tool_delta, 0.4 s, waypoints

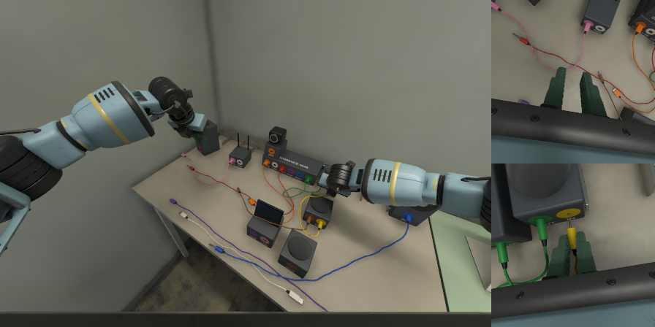R 372 545 470, 32 83 46, 83 -1 -56, 10. L -164 318 519, 15 88 46, 95 0 -30, 21. Base. Head 0 40. Camera 591, 0 64 76, 100 0 0

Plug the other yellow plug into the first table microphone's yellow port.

R506501505500500500490 L500500500 B500500500
